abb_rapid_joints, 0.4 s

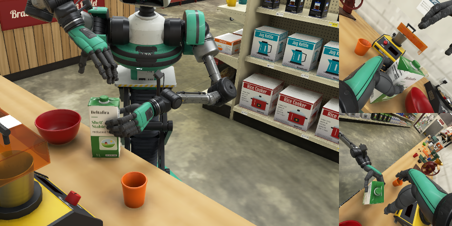R joints 132 37 -112 68 -44 70 146, 585 -147 292, 0 0 -100, 49 87 0, 96, tips 15 -10 123, 21 105 124, 4 104 125, -12 105 122, -28 103 103. L joints 49 23 -50 96 54 -26 75, 564 -115 131, -2 -98 -21, -100 3 -3, 54, tips 16 -13 124, 21 -82 125, 4 -83 125, -13 -82 121, -27 -81 109. Torso joints 252. Camera 1513 -24 670, -88 9 -48, 7 100 5
T_ROB_R: MoveAbsJ [132.4,36.7,-111.5,67.7,-44.3,70.3,146.0], vmax, fine, tool0;
T_ROB_R: g_MoveTo 96.0;
T_ROB_R: Set_thumb [14.8,-10.1,123.5];
T_ROB_R: Set_index [20.6,104.6,124.4];
T_ROB_R: Set_middle [3.6,103.8,125.4];
T_ROB_R: Set_ring [-12.3,104.7,121.6];
T_ROB_R: Set_little [-28.4,102.8,103.1];
T_ROB_L: MoveAbsJ [49.2,23.1,-49.7,96.4,54.0,-25.7,74.9], vmax, fine, tool0;
T_ROB_L: g_MoveTo 54.2;
T_ROB_L: Set_thumb [15.5,-13.2,124.4];
T_ROB_L: Set_index [20.8,-82.3,125.4];
T_ROB_L: Set_middle [4.0,-82.5,125.2];
T_ROB_L: Set_ring [-12.7,-82.0,121.3];
T_ROB_L: Set_little [-27.0,-81.5,108.7];
Set_torso [251.9];

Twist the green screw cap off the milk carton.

T_ROB_R: MoveAbsJ [132.3,36.7,-111.6,67.7,-44.3,70.2,145.9], vmax, fine, tool0;
T_ROB_R: Set_thumb [14.8,-10.2,123.5];
T_ROB_R: Set_index [20.6,104.6,124.5];
T_ROB_R: Set_middle [3.7,104.0,125.4];
T_ROB_R: Set_ring [-12.3,105.2,121.6];
T_ROB_R: Set_little [-28.2,103.1,103.5];
T_ROB_L: MoveAbsJ [33.0,10.8,-40.2,106.6,8.9,-38.3,97.8], vmax, fine, tool0;
T_ROB_L: g_MoveTo 39.2;
T_ROB_L: Set_thumb [16.5,-35.2,120.4];
T_ROB_L: Set_index [20.7,-70.2,124.3];
T_ROB_L: Set_middle [4.0,-77.5,124.2];
T_ROB_L: Set_ring [-12.5,-77.3,120.7];
T_ROB_L: Set_little [-27.0,-79.9,108.9];
